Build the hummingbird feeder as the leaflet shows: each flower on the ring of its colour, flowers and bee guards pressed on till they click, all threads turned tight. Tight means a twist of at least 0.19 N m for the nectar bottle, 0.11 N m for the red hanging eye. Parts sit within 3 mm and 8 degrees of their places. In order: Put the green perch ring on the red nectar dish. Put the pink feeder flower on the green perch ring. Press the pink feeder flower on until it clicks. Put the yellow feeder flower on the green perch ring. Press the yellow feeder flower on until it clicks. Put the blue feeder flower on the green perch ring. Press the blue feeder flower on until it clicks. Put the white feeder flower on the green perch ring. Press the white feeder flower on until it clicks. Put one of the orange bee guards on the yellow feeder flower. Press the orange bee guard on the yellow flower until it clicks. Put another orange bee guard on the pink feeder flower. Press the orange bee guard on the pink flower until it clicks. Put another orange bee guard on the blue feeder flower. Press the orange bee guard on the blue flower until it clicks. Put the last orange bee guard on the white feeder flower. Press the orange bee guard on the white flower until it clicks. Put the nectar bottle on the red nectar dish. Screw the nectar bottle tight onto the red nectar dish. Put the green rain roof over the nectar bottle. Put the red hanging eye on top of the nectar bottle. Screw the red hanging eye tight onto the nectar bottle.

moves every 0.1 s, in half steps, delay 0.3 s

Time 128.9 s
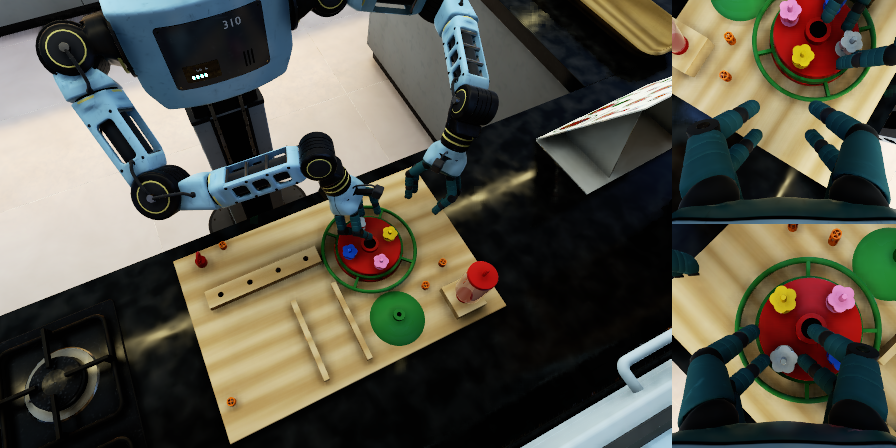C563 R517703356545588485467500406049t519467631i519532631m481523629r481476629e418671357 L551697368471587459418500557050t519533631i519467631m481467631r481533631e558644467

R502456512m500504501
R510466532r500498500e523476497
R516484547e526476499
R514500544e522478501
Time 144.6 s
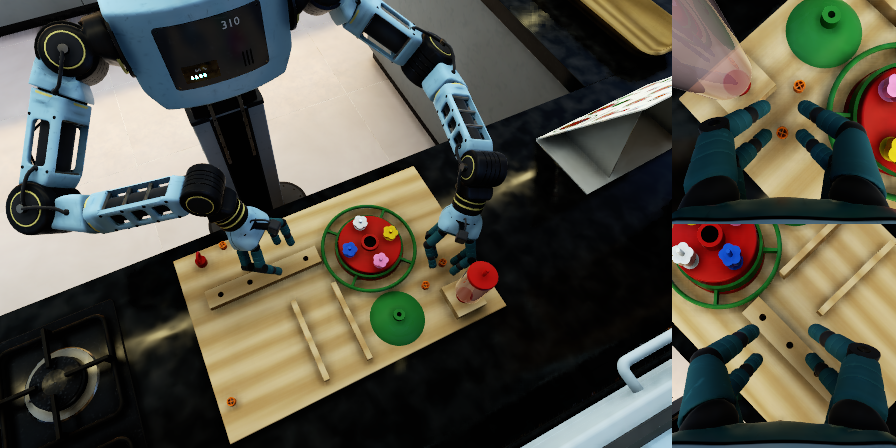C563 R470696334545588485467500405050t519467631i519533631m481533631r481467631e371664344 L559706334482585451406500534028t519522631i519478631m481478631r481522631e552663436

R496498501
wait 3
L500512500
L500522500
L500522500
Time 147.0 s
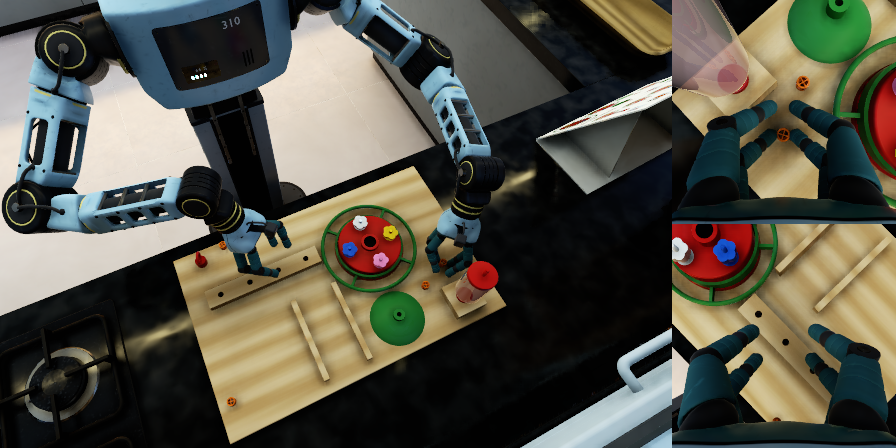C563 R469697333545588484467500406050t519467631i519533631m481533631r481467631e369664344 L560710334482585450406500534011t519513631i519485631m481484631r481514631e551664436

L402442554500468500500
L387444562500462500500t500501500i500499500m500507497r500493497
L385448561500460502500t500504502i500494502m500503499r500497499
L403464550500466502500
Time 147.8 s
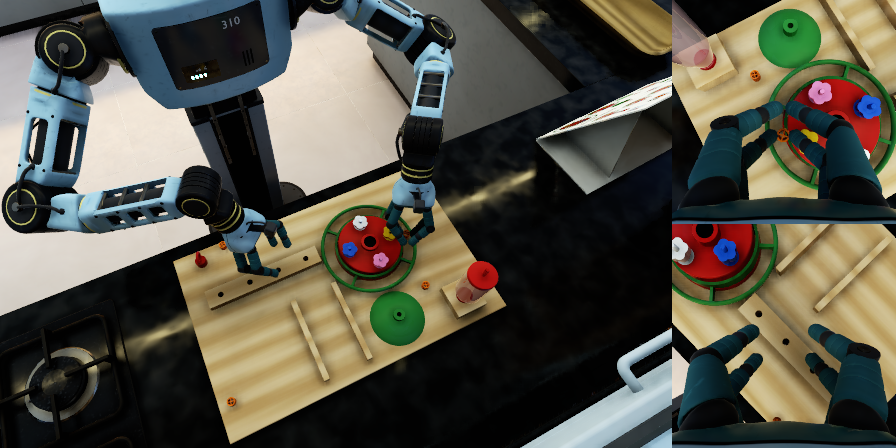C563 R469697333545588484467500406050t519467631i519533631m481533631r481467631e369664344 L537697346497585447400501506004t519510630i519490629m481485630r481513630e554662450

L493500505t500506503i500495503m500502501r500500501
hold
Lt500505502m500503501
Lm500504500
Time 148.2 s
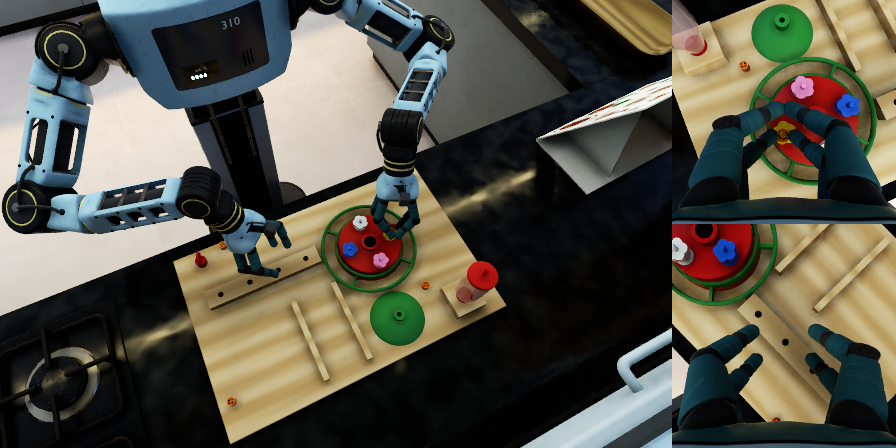C563 R469697333545588485467500406050t519467631i519533631m481533631r481467631e369664344 L532697349501585447400500499000t519507628i519493628m481486630r481513631e553663450

Lm500504499r500497499
Li500499500
Lm500504498r500496499
L498500502
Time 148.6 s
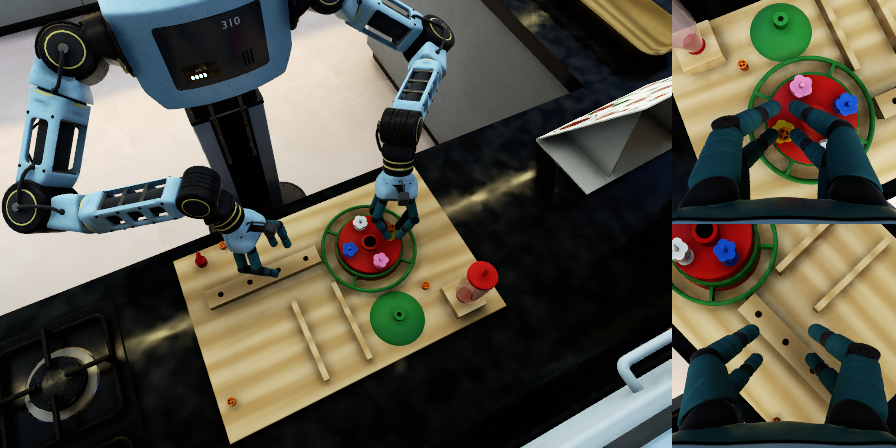C563 R469697333545588484467500406050t519467631i519533631m481533631r481467631e369664344 L531697349500585447400500499008t519512631i519489631m481486632r481515632e553663450

L500502502m500504498r500495498
L500508500
L500516500m500504498r500494498
L498516502m500505498
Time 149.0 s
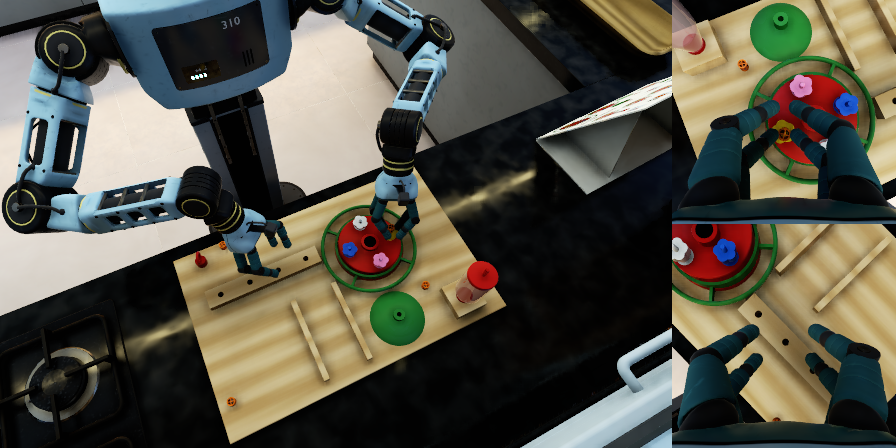C563 R469697333545588484467500406050t519467631i519533631m481533631r481467631e369664344 L531697349500585447400500499009t519513631i519488631m481486632r481515632e553663450

hold
L498504502r500494498
Lm500506498
hold
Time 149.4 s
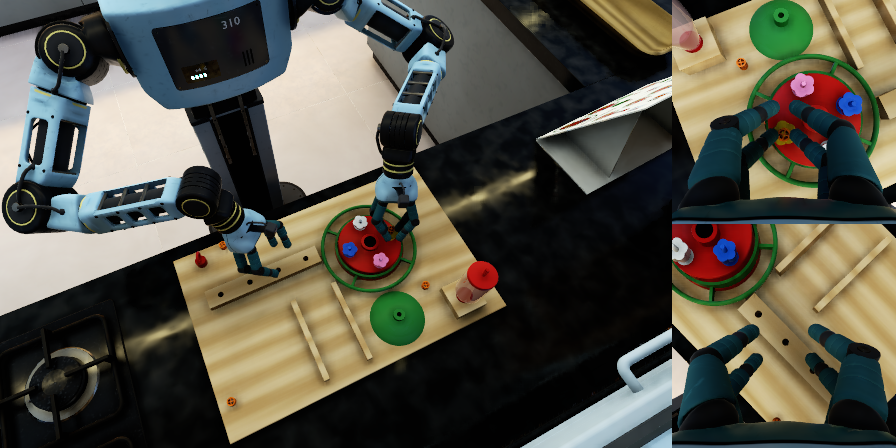C563 R469697333545588484467500406050t519467631i519533631m481533631r481467631e369664344 L531699349500585447400500499009t519513631i519488631m481486631r481514632e553663450

Lr500493498
Lt500506500i500494500m500500498r500500498
Lt500511500i500488500m500493498r500507498
Lm500491498r500509498
Lm500491499r500509499
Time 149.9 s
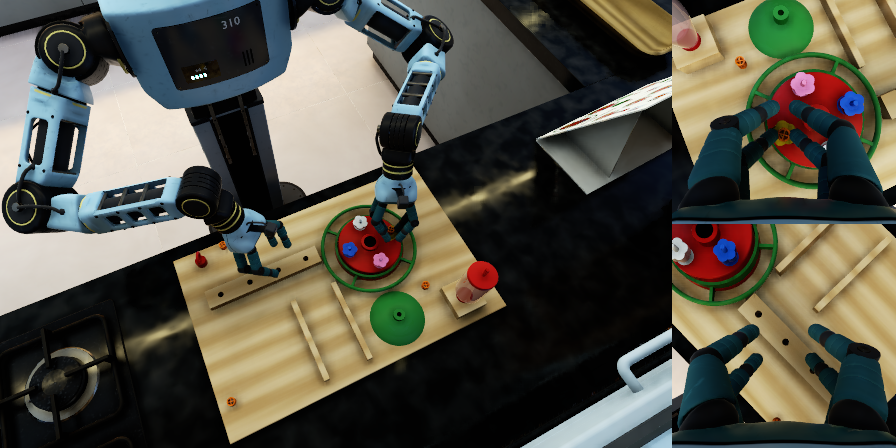C563 R469697333545588484467500406050t519467631i519533631m481533631r481467631e369664344 L531700349500585447400500499009t519513631i519488631m481486631r481514632e553663450

Lm500494501r500506501
Lt500501500
L500496502
L500480502m500500501
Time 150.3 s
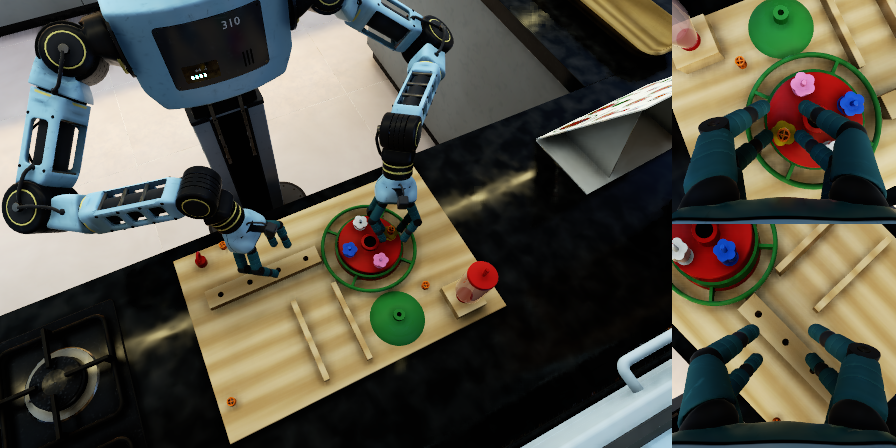C563 R469697333545588484467500406050t519467631i519533631m481533631r481467631e369664344 L531700349500585447400500499030t519523631i519477631m481479630r481521630e553663450

L502464502
L514464502
L528478502
L534494501
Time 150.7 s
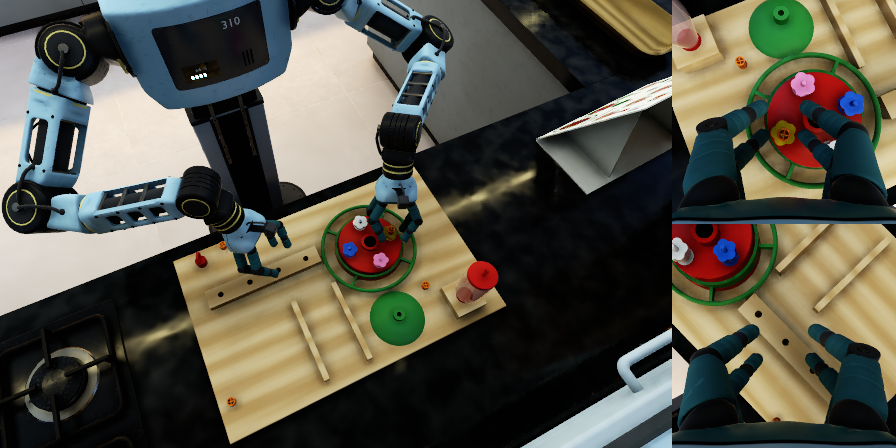C563 R469697333545588484467500406050t519467631i519533631m481533631r481467631e369664344 L532699349500585447400500499032t519524631i519476631m481475631r481524631e553663450

L530506502
L520514503
L510520501
L506524501
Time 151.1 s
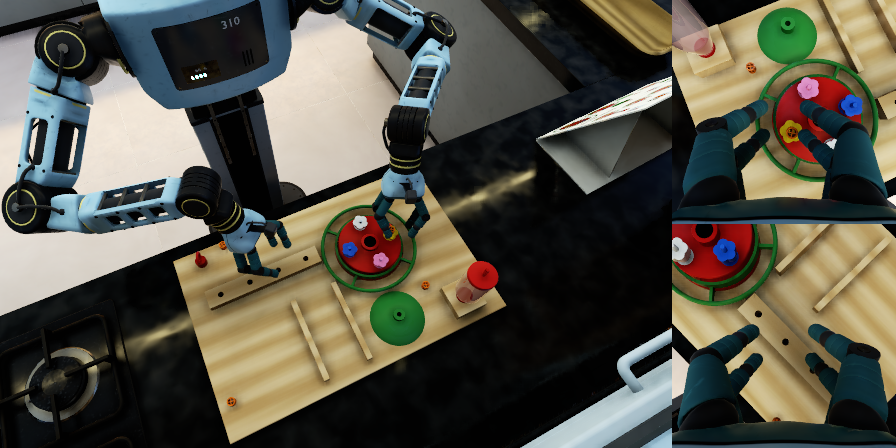C563 R469697333545588484467500406050t519467631i519533631m481533631r481467631e369664344 L534695349500585447400500499032t519524631i519476631m481476631r481525631e554661451

L504524503
L504524503
hold
Lr500500502
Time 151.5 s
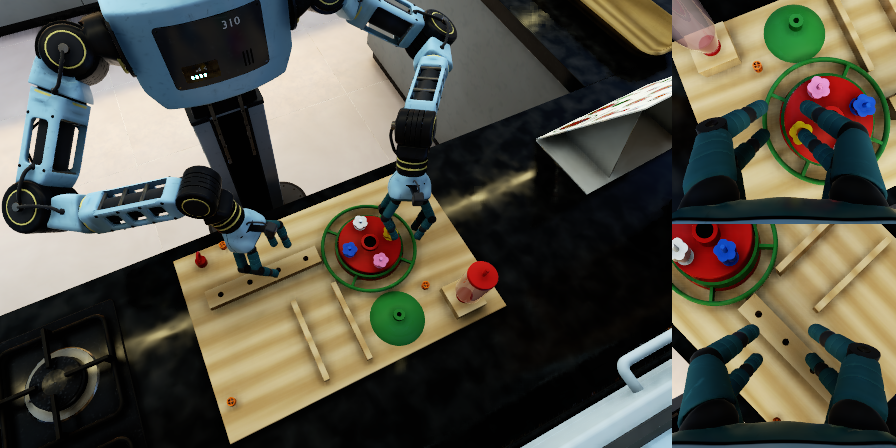C563 R469696333545588484467500406050t519467631i519533631m481533631r481467631e369664344 L538697349500585447400499499032t519524631i519476631m481476631r481524630e554661452

hold
Lr500501503
hold
L504508497t500498500i500502500m500503500r500501502
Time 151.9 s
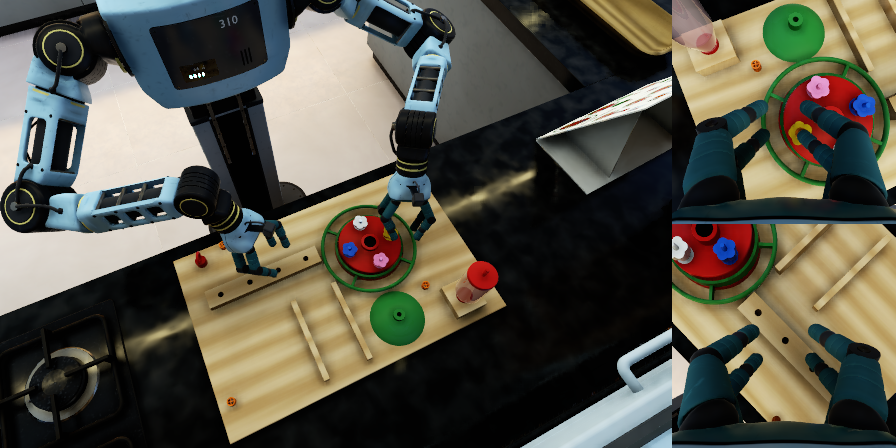C563 R468697333545588484467500406050t519467631i519533631m481533631r481467631e369664344 L538697349499585447400498499032t519524631i519476631m481476631r481524629e554661452

L505484491499498496500t500493498i500510497m500511497r500493499
L515482466495492495500t500487496i500519494m500519494r500484496
L527496431489482494500t500486495i500521492m500521492r500479493
L539518404485476494500t500505502i500494502m500493502r500503502
L545538389482472496500
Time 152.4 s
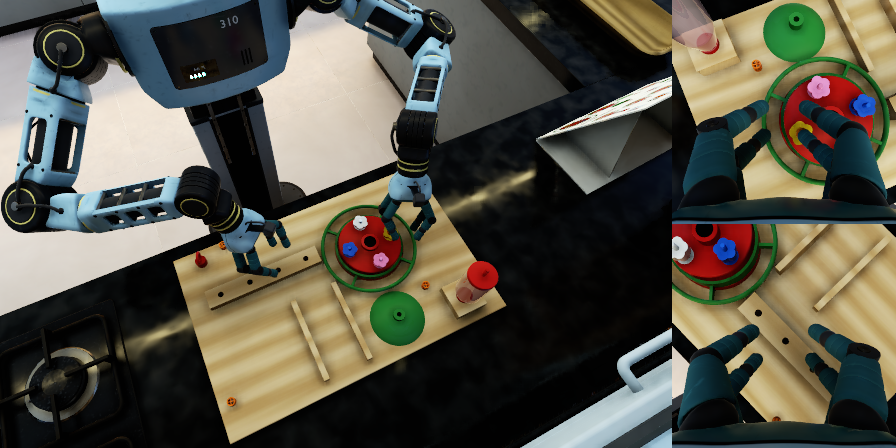C563 R468697333545588484467500406050t519467631i519533631m481533631r481467631e369664344 L538697348499585448400498499028t519522631i519478631m481479631r481524630e554661451

L544544395482472496500m500485505
L536544414484476496500
L524536443488482496500t500501500
L514522468
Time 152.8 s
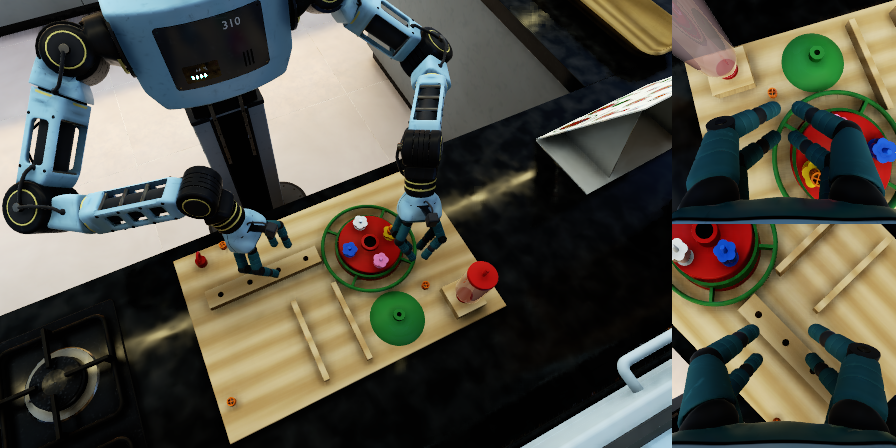C563 R469696333545588484467500406050t519467631i519533631m481533631r481467631e369664344 L544699334507582443401500487017t519518630i519485629m481485629r481516629e551666441

L506510487r500501500
L503504496
hold
hold
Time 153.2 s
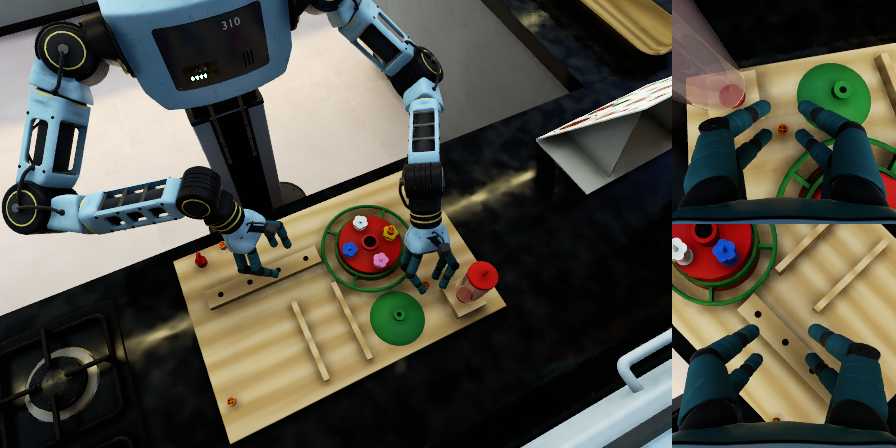C563 R469697333545588484467500406050t519467631i519533631m481533631r481467631e369664344 L549705323514578439403499477028t519522631i519478631m481478631r481521631e546669433

hold
hold
L498512500
L500522498
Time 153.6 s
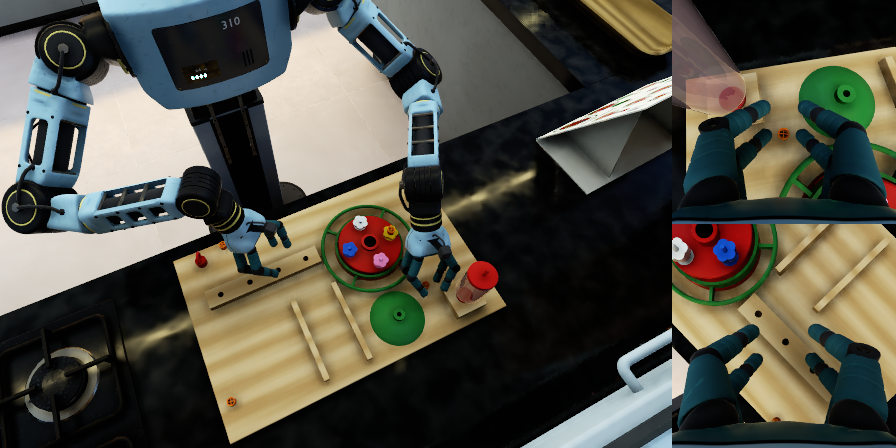C563 R469697333545588484467500406050t519467631i519533631m481533631r481467631e369664344 L550706322515577438403500476028t519522631i519478631m481478631r481522631e546670432

L500524498
hold
L498506500
hold
hold
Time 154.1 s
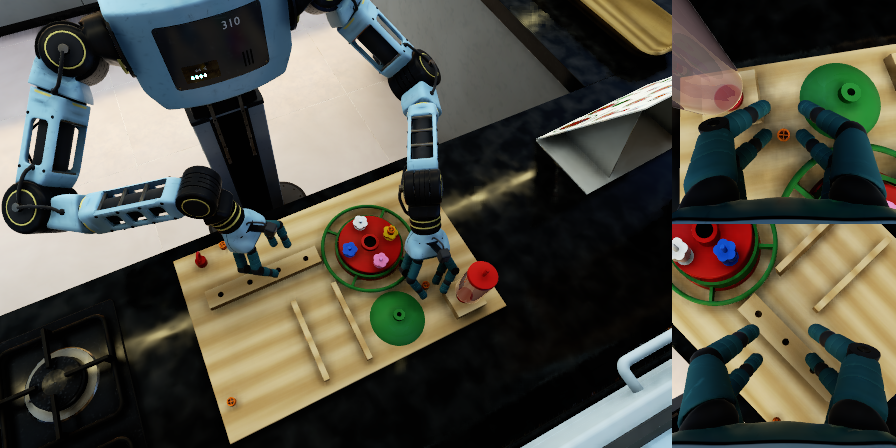C563 R469697333545588484467500406050t519467631i519533631m481533631r481467631e369664344 L550709321515577438403500476028t519522631i519478631m481478631r481522631e545670432

hold
L499500504t500495500i500505500m500505500r500495500e494506499
Li500509500
Lt500495500i500504500m500505500r500495500
Lt500495500i500504500m500505500r500495500
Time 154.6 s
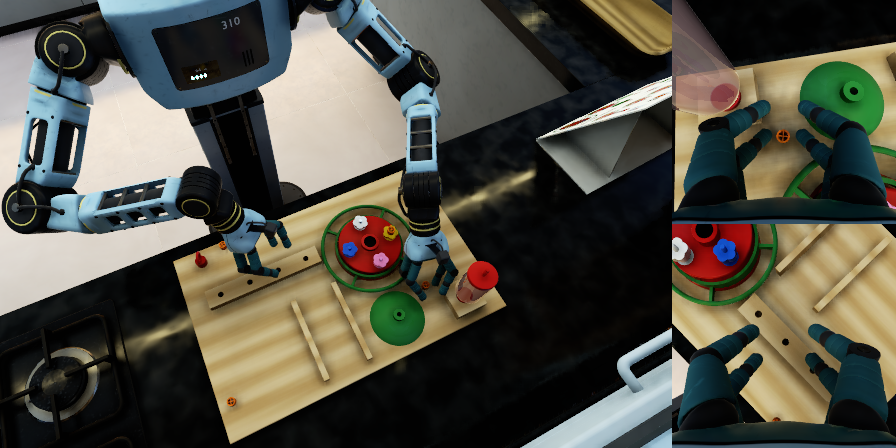C563 R469697333545588484467500406050t519467631i519533631m481533631r481467631e369664344 L550710321515577438403500476028t519522631i519478631m481478631r481522631e545671432

Lt500497500i500501500m500503500r500497500
Lt500496498i500506498m500505498r500494498
Lt500494497i500511496m500510496r500490496
L496496503t500492497i500513495m500513495r500487495
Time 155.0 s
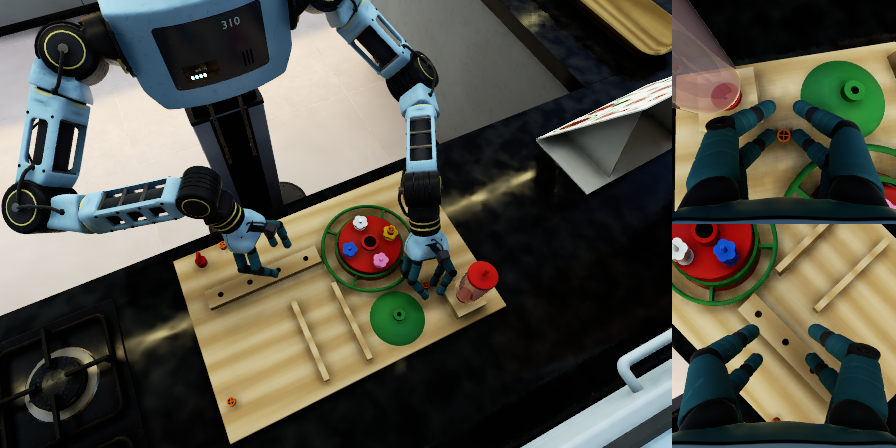C563 R469697333545588484467500406050t519467631i519533631m481533631r481467631e369664344 L550710321515577438403500476016t519516631i519484631m481484631r481517631e544671432

L485476510500506500500
L467452518500514500500t500497499i500505498
L442434529500524500500t500501501i500499501m500507498r500493498
L418428540500532500500t500504501i500495502m500503499r500497499
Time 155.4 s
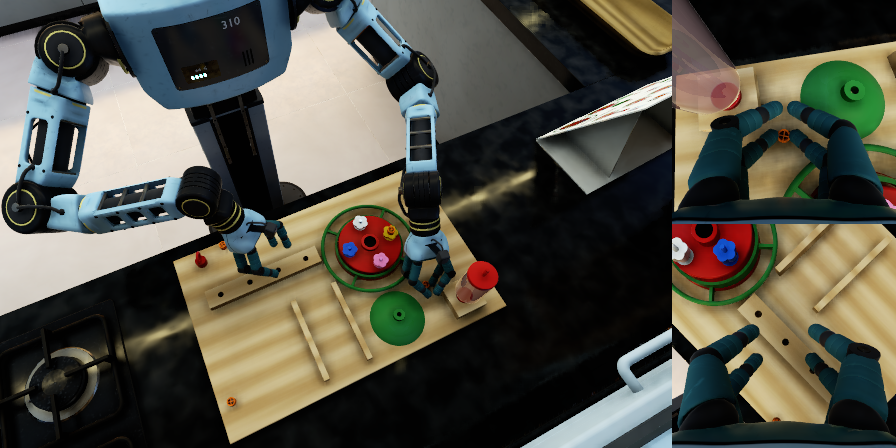C563 R469697333545588484467500406050t519467631i519533631m481533631r481467631e369664344 L550710321515577438403500476000t519510629i519493628m481486630r481514630e544671432

L401438547500536500500t500504501
L395452549500538500500t500500499i500501500m500508497r500492497
L410474541502532500500t500496498i500507497m500512495r500488495
L434494530502526500500i500507497
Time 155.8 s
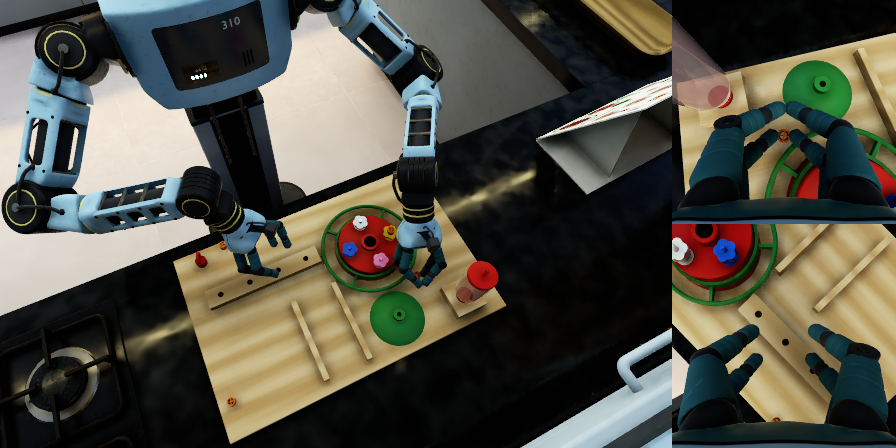C563 R469697333545588485467500406050t519467631i519533631m481533631r481467631e369664344 L543701325509577437401500486000t519509629i519494628m481486631r481514631e547669435

L461504519
L478506511t500500501i500499501m500508498r500493498
L489502509t500503502i500495502m500503499r500497499
L493502505i500495502
